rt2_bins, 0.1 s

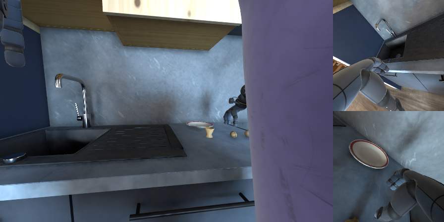R 317 -800 58, 2 5 -100, 61 -79 -3, 59, tips 17 2 106, 26 77 107, 7 77 107. L 409 -60 249, -1 0 -100, -100 0 1, 83, tips 17 11 104, 26 -92 107, 7 -92 107. Head -52 6. Camera 217 -74 193, 62 -78 -10, -78 -62 0

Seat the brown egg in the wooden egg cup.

0 123 130 135 123 138 118 71 128 128 128 128 128 128 128 128 128 128 128 128 128 128 128 0 128 128 128 128 128 128 128 128 128 128 128
